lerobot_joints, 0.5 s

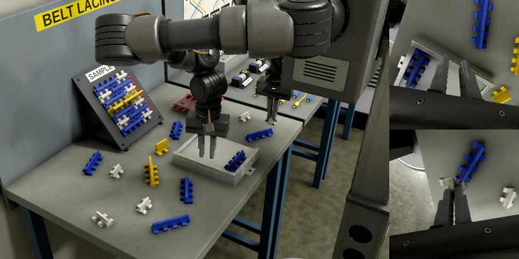R joints 81 -1 -127 135 -69 -32 -54, 250 -112 90, 0 0 -100, 99 13 0, 5. L joints 84 24 -123 136 -68 -29 126, 310 202 106, 0 0 -100, 95 32 0, 18. Torso joints 905. Base. Camera -181 1057 815, 44 -71 -54, -85 -53 0
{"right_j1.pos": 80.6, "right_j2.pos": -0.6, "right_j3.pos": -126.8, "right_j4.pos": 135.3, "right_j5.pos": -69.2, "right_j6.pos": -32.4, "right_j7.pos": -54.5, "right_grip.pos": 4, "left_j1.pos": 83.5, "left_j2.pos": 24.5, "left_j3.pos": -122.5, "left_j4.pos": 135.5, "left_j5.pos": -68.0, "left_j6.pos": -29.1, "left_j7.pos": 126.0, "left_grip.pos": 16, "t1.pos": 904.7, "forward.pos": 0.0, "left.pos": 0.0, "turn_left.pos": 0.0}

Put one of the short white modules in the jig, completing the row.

{"right_j1.pos": 79.3, "right_j2.pos": -15.3, "right_j3.pos": -119.5, "right_j4.pos": 114.9, "right_j5.pos": -69.6, "right_j6.pos": -20.4, "right_j7.pos": -51.8, "right_grip.pos": 0, "left_j1.pos": 85.6, "left_j2.pos": 51.3, "left_j3.pos": -121.4, "left_j4.pos": 119.5, "left_j5.pos": -59.9, "left_j6.pos": -18.8, "left_j7.pos": 113.4, "left_grip.pos": 16, "t1.pos": 905.4, "forward.pos": 0.0, "left.pos": 0.0, "turn_left.pos": 0.0}
